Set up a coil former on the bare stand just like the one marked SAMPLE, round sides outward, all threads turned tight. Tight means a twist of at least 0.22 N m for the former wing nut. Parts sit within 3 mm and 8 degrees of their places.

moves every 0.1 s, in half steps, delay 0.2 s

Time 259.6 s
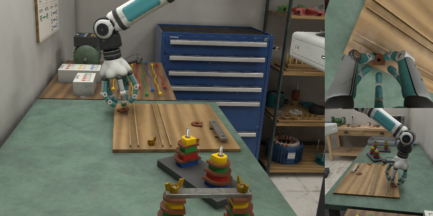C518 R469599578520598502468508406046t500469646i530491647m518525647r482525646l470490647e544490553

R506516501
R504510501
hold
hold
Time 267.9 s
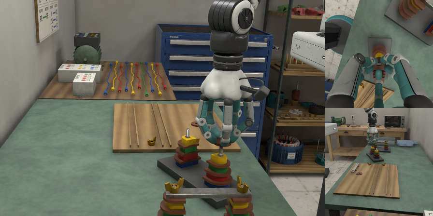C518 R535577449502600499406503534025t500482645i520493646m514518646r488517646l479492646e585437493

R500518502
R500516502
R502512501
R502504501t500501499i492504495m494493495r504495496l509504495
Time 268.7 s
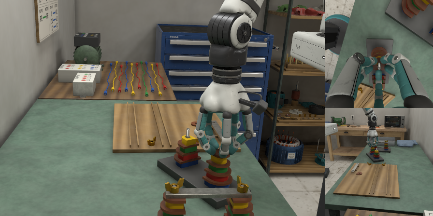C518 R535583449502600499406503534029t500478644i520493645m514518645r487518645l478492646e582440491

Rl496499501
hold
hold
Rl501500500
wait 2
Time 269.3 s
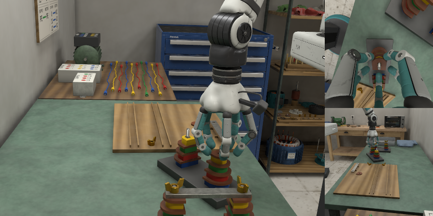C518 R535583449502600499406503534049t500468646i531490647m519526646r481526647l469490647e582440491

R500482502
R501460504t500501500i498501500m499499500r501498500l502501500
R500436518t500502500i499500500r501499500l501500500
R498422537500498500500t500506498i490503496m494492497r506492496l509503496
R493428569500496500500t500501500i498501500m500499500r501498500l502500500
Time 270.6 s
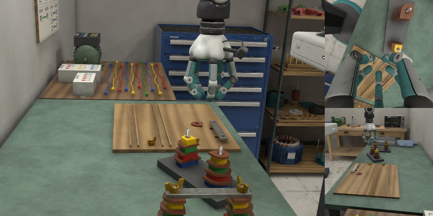C518 R531564492502600499404502528038t500472646i525492646m516521646r484521646l475492646e592425515

R501504621502494501500
R503512618502494500500
R504522616502494500500
R506538614502494501500
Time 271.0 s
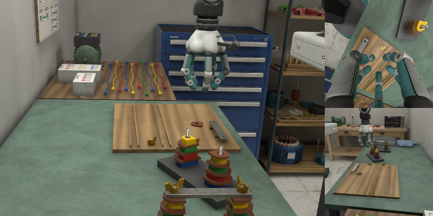C518 R531565517501600499403501523041t500471646i527491647m517523647r483523647l473491647e593423525

R508552607502494501500
R510568594502494501500
R506578579502496501500
R504578554
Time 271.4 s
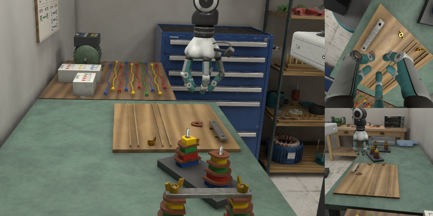C518 R532574541501600499402501519041t500471646i527491647m517523647r483523647l473491647e588425534

R503572532502498501500
R504550516
R503528505
R502510501
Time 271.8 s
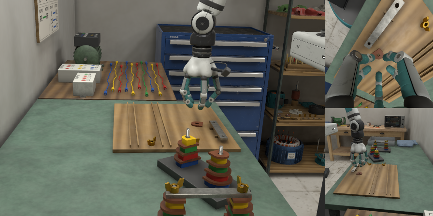C518 R532591552501600500401501517041t500471646i527491647m517523647r483523647l473491647e575435542

R502502500500498500500
hold
R500498502500500500500
R500502502
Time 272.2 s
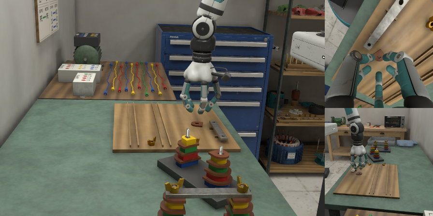C518 R533593552501600500401500516041t500471646i527491647m517523647r483523647l473491647e572437543

R500516502
R500532500498502500500
R502538500
R502534501
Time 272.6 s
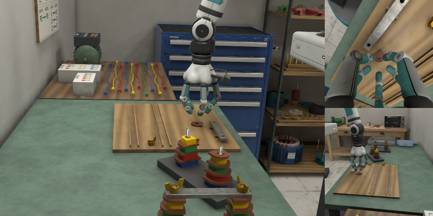C518 R532596552501600500401501516041t500471646i527491647m517523647r483523647l473491647e571438543

R502528501
R502522501
R502516501
R502508500
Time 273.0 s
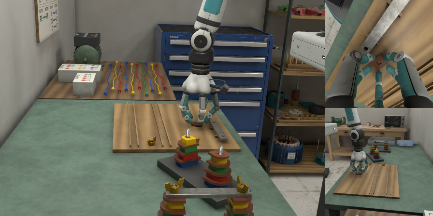C518 R532603552501600500401501517041t500471646i527491647m517523647r483523647l473491647e565444545

R502504500
hold
Rt500501500i498501500m499499500r501499500l502501500
Rt500505500i495502500m497496500r503496500l505502500
hold
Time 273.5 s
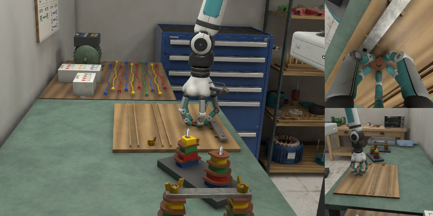C518 R532605552500600500401500517040t500471646i527491647m516522647r483523646l473491647e564445545

Rt500505500i495502500m497496500r503496500l505502500
Ri499500500m500499500r503496500l500500499
Rt500502499i496501498m498497498r502498498l504501498
Rt500505498i490503496m495492496r505493496l509503496
Rt500505497r504494496l509502497
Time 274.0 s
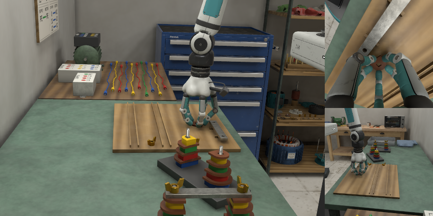C518 R532605552500600500401500517032t500476647i524492647m514520647r486519647l476492647e564445545

Ri492502496l507502497
Rt500504498i492502497m496495497r503496498l507502497
Rt500503499i491502496m496495497r504495497l509502496
R504502501t500503499i490503496m495494497r505494497l510503496
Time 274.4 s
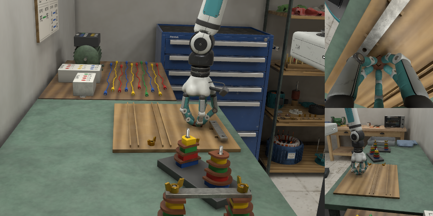C518 R532604552500600500401500517024t500480645i522493646m512516645r488516645l478493646e564445545

R504500501t500504498i489503495m494493496r505493496l511503495
R504498501t500505498i488504494m493492495r506492495l512504494
R504496501t500506497i486504493m493491494r507491494l514504493
R502494501t500507497m492490494r508491494l515505493
R502490500i485504493
R502486500
R500480502i485504492m492490493l515504492
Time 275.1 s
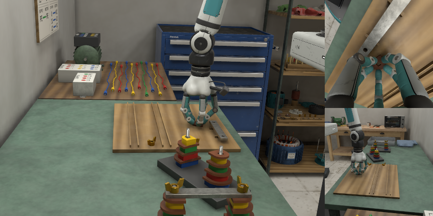C518 R532604552500600500401500517023t500480645i522494646m512516645r488516645l478493646e565445545

R500474502
R502468500
R502466500
R502468501
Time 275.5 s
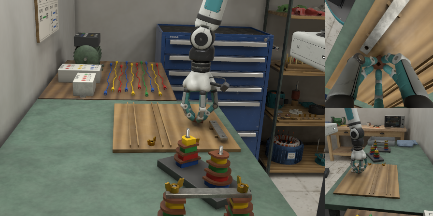C518 R532600552500600500401500517023t500480645i522494647m512516646r488516645l478493646e567442545

R500480502
hold
hold
hold
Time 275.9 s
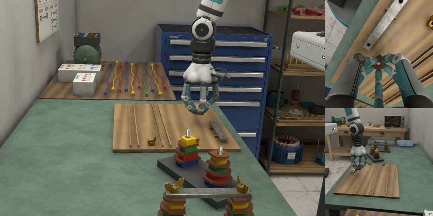C518 R532594552500600500401500517023t500480645i522494647m512516646r488516645l478493646e572438544

hold
R504498499
hold
hold
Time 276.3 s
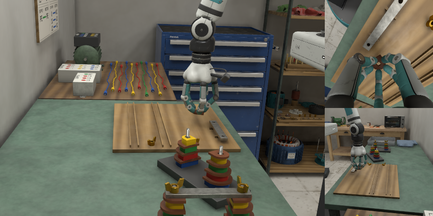C518 R532594552500600500401500517023t500480645i522494647m512516646r488516645l478493646e572438544

hold
R500482498500502500500
R501462494500506500500
R497436480500512500500
R495418462500518500500
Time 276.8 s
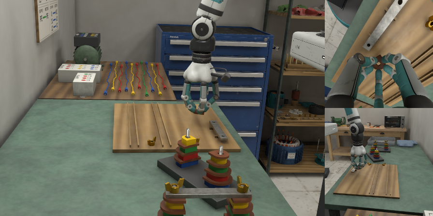C518 R532593552501600500402501518023t500480645i522494647m512516646r488516645l478493646e573437543

R491416436500524500500
R487424417500530500500
R482436404500534498500
R480450396498536499500
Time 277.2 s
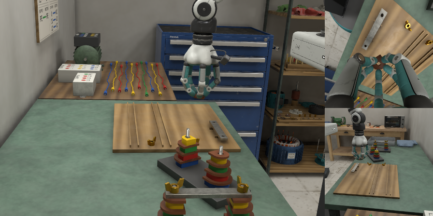C518 R531577543500600500405500531023t500480645i522494647m512516646r488516645l478493646e584427536

R481466391498538500500
R480480388498538500500
R480490386498536499500
R479496384498536499500
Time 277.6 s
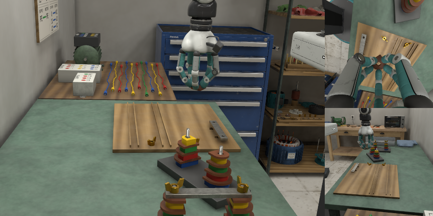C518 R527565521500600500417500555023t500480645i522494647m512516646r488516645l478493646e591424527

R480500386498534500500
R481500390496528501500
R484500403496522501500
R486500423498516500500
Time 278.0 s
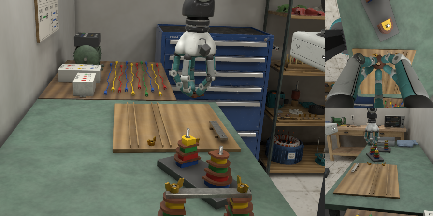C518 R522564495501600500434500575023t500480645i522494647m512516646r488516645l478493646e588427517

R493500450498510500500
R496500474
R498498490
hold
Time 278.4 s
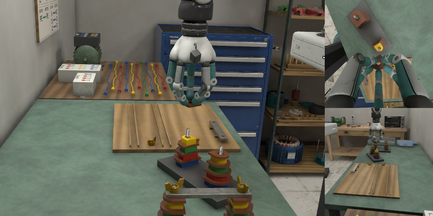C518 R519564477501600499445501583023t500480645i522494647m512516646r488516645l478493646e584430510

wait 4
R503498503
hold
hold
R501516496
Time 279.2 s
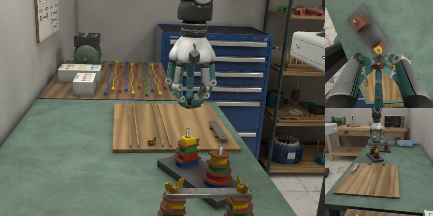C518 R519564476500600499445501583023t500480645i522494647m512516646r488516645l478493646e584431509

R500536492
R500544492
R501540496
R502534500498502500500
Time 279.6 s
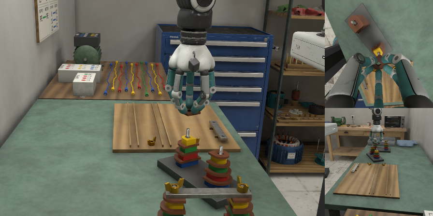C518 R518570475501600499445501583023t500480645i522494647m512516646r488516645l478493646e582433507

R502528501
R503524503
R502522501
R502520501
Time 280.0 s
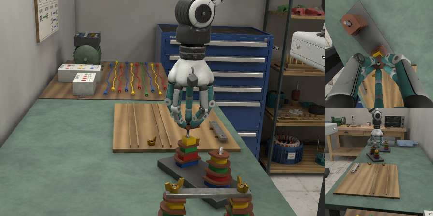C518 R518578474501600498445502584023t500480645i522494647m512516646r488516645l478493646e577437505

R500520502
R500516502
R503512503
Rt500502498i491502495m496495496r504495497l509503495
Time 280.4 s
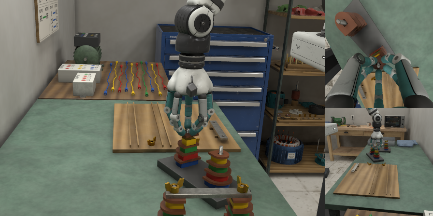C518 R518582474501600498445502584023t500480645i522494647m512516646r488516645l478493646e575439504

Rt500494500i501499498m502503499r498503500l500499498
Rt500489501i508497500m506509501r494509501l493497500
Rt500488502i509497501m507511502r493511502l491497501
Rm505508502r495508502
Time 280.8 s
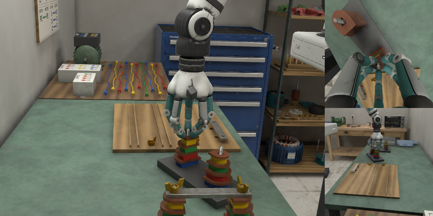C518 R518584474500600498445502584026t500478645i522493645m512516645r487516645l478493645e574440503

Ri503499501l496499501
hold
hold
Rt500501500
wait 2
R500482502
R500464502
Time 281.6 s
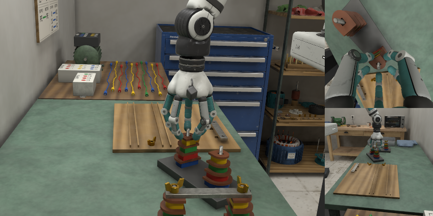C518 R518584474500600498445502584047t500468646i530490647m519526647r481526647l469490647e574440503

R502456501
R502460501
R502476501
hold
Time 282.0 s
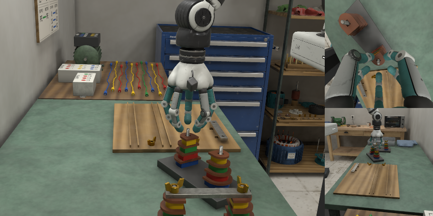C518 R518578474500600498445502584047t500469646i530490647m519526647r481526647l469490647e577437505

R500498502
hold
Rt500499500
Rt500491503i512496503m505507502r495507502l488496503
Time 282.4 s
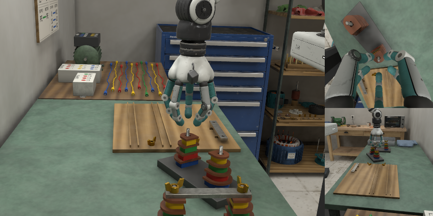C518 R518575474500600498445502584047t500469646i530490647m519526647r481526647l469490647e579436506

Rt500473506i535488505m516522505r484522505l466489505
Rt500455503i558481497m527537503r473537503l443481497
Rt500455498i563479484m528538498r472538498l437479484
Rt500471495i544486481m520527494r480527494l455485482
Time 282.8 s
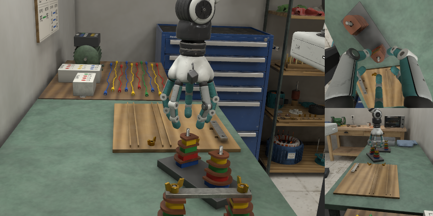C518 R518575474500600498445502584082t500450652i552483652m528539651r472539651l448483652e579436506

Rt500484495i523492486r490513495
Ri512496491l489497492
Ri508497493m501502499r499502499l494498495
Rt500499500
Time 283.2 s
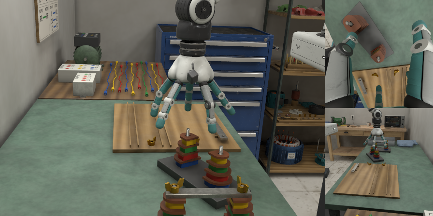C518 R518575474500600498445502584158t500411647i606465635m552572647r448572647l394465635e578436506

R503496503500498500500t500506500m499498500r501499500l496499496
R506484509500496500500t500509500m497495500r503496500
R510470518500492500500t500511500i504499496m495493500r505493500
R520462543500484500500t500510500m494492500r506492500
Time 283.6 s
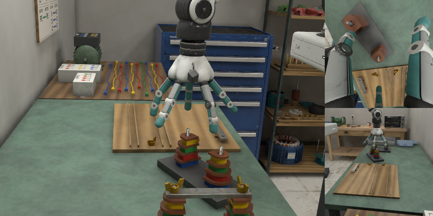C518 R519574474501600498445502583158t500413647i609464633m552571647r448572647l389464631e579435506

R532462568500476500500t500508500m494492500r506492500
R541466589500466500500t500506500m494492500r506492500
R545476596500460500500t500505500m493491500r506492500
R548488600502456500500t500505500m493491500r506491500
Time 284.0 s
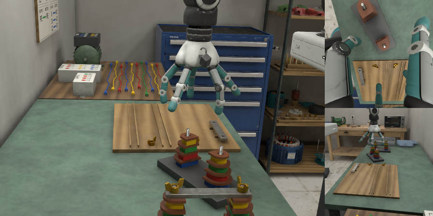C518 R524567485501600498433502574135t500425647i609465633m545561647r455562647l387464629e585429512

R548496600501452498500t500506500m493491500r506491500
R547508598501450498500t500507500m493491500r506491500
R545522596502450500500t500507500m493491500r507491500
R544538592502452500500t500508500m493491500r507491500
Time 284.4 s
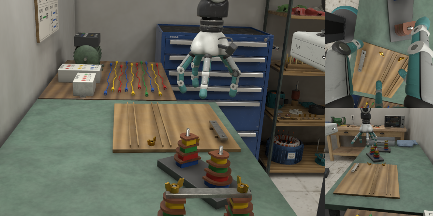C518 R534565507502600498412502547113t500432647i609465633m536550647r463551647l387464629e594423522

R541552587502454500500t500508500m493490500r507491500
R536568574502458500500t500508500m493490500r507491500
R529578561502462500500t500508500m493490500r507490500
R520578543502470500500t500509500m493490500r507490500
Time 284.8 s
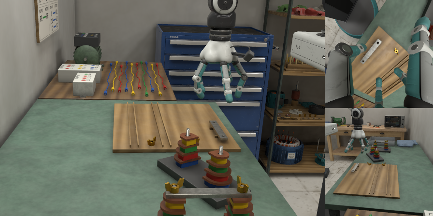C518 R543574526502600499401502512088t500442647i609465633m528539647r471540647l387464629e593423528

R512570524500478500500t500510500m493491500r507490500
R507548511500488502500t500511500m493491500r507491500
R503524505500494502500t500511500m494491500r507491500
R502508501t500511500m497495500r504495500
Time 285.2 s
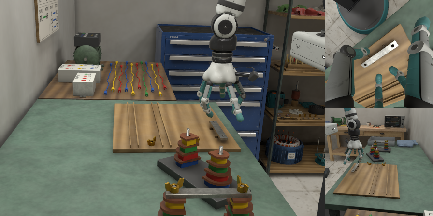C518 R546591534503600500400503491061t500454647i609465633m520528647r479529647l387464629e579431533

Rt500511500m498496500r503495500
Rt500511500
Rt500503499i504499496m497496499r503496499
Rt500510495i502500498m493491495r507491495l504501504
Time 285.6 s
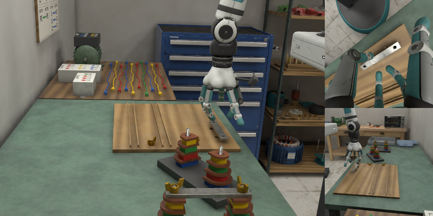C518 R546593534502600500401502490041t500468647i609465633m516521647r484522647l387464629e576433533

Rt500503500i504499496m500500499r500500499l500499500
Rt500503499i504499496m499499499r501498499l501500500
Rt500507498i502499498m497496498r503496498l502501502
Rt500499502i505498495m502503502r498503502l499500499
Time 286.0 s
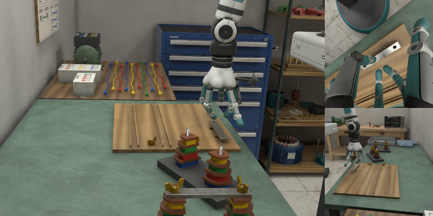C518 R546593534502600500401502490028t500476645i608465634m512517645r488517645l388463630e576433533

Rt500499501i505498496m501502501r499502501
Rt500496502i504499496m504505502r496505502
Ri504499496m502503501l496499496
Ri502499498
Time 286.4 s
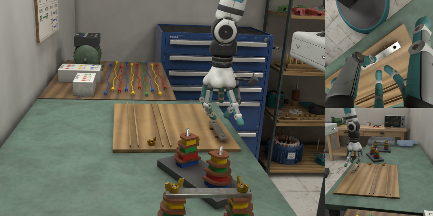C518 R546593534502600500401502490029t500476646i610464632m513518645r487518646l390464632e576433533

hold
hold
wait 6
R504514501500500502500
R504528501501502504500
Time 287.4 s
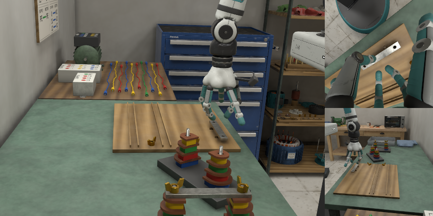C518 R546593534502600500401502490033t500475646i613463629m514520646r485520646l389464631e576433533

R504534501
R502534501
R502530501
R502522501
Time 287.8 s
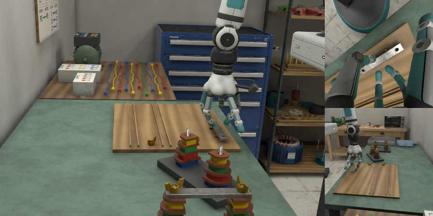C518 R546599534501600500400501491034t500475646i613463629m514520646r485520646l389464631e572436533

R502514501
R500510502
R500504502
hold
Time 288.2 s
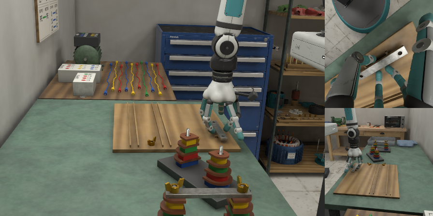C518 R547604534501600500400501491034t500475646i613463629m514520646r485520646l389464631e567441533

Rt500501500m500499500r501499500l498499498
Rt500504500m498497500r503496500
hold
Rt500504500m497497500r503496500
Rt500504500m497496500r503496500
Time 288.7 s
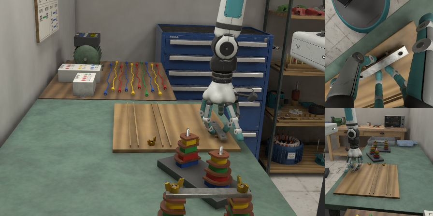C518 R546604534500600500400500491029t500478646i613463629m514518646r487518647l389464631e566441533

Rt500504500r501500500
Rt500499500m499498500
Rt500505497i498501502m497496497r503494497l499500499
Rt500511494i495502504m494491494r507489494l502501502
Rt500516491i494502505m492488492r509487492l505502505
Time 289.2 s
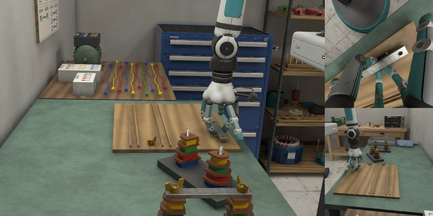C518 R546604534500600500400500491024t500480647i613463629m511516647r489517647l389464631e566441533

Ri494502505l507502506
Ri494502505m495490494r506489493l507502506
Ri494502505r504489494l506502504
R502492501i494502504m496489494l504501503
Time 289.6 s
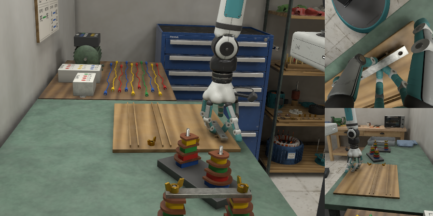C518 R547604534500600500400501491018t500482646i606465635m509514645r492514646l394466636e566441533

R502486501i494502504l504501502
R500480502i494502504m497489494r503489494l505501503
R500476502i493502504l503501502
R502470501t500516491r503488494l504501502
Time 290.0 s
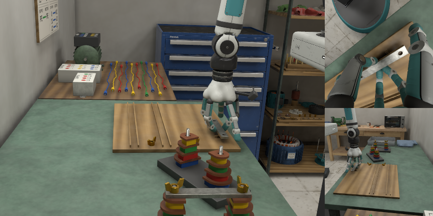C518 R547602534500600500400501491018t500482646i599468640m509514645r492514645l401468640e567440533

R502466500
R500468500i496501502m498489495r502488495
R502472501l503501502
R502482501i497501501r502488494l504501502
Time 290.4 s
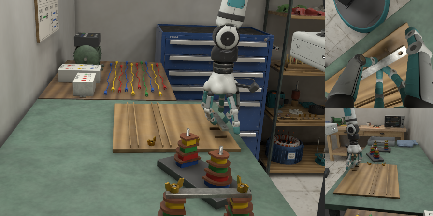C518 R547596534500600500400500491018t500482646i593470643m509514645r492514645l406469643e572436533

hold
hold
R500498502
Rm499488495l501501500
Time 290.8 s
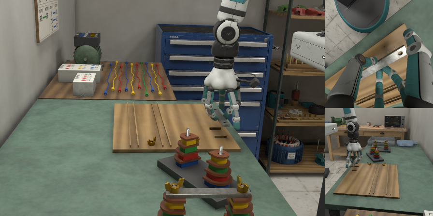C518 R547593534500600500400501491018t500482646i589471645m509514645r491514646l409470645e576433533

R500488500
R500472498498498500500
R499450488498494500500r501488494
R496426472500490500500
